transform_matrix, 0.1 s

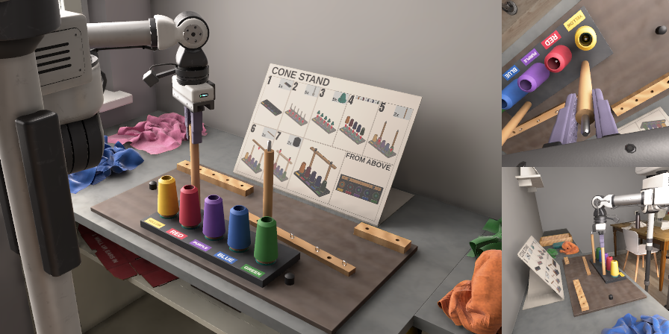R 655 150 219, 0 0 -100, 39 92 0, 18. Base. Camera -161 -653 687, 71 56 -43, 63 -78 1
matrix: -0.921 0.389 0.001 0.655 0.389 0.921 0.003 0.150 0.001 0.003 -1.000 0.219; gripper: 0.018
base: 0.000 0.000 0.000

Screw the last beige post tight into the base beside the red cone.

matrix: -0.596 0.803 0.002 0.654 0.803 0.596 0.003 0.150 0.001 0.003 -1.000 0.213; gripper: 0.012
